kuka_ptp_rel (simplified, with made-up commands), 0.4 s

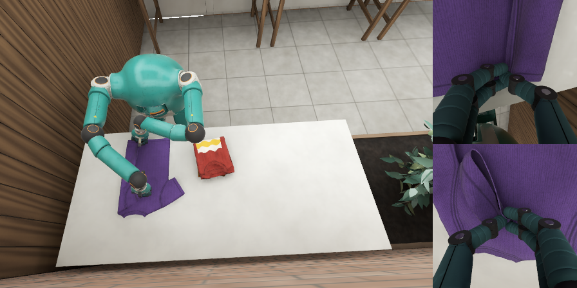R joints 131 26 -104 55 108 -87 -38, 616 -44 831, 1 -26 -97, -1 97 -26, 0, tips 0 -6 143, 12 6 145, -12 7 146. L joints 122 38 -82 128 81 -63 -150, 310 -95 828, 0 -36 -93, 1 -93 36, 0, tips 0 1 143, 12 -4 145, -12 -2 145. Torso joints 354. Base. Camera 895 377 1963, -43 -2 -90, 4 100 -4

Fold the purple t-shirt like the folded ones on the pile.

R: GRIP(4.6)
R: SET_thumb({thumb_x 0.0, thumb_y -13.9, thumb_z 5.8})
R: SET_index({index_x 0.0, index_y 11.2, index_z 4.3})
R: SET_middle({middle_x 0.0, middle_y 11.0, middle_z 4.2})
L: GRIP(3.7)
L: SET_thumb({thumb_x 0.0, thumb_y 17.9, thumb_z 5.7})
L: SET_index({index_x 0.0, index_y -13.3, index_z 4.2})
L: SET_middle({middle_x 0.0, middle_y -13.8, middle_z 3.3})
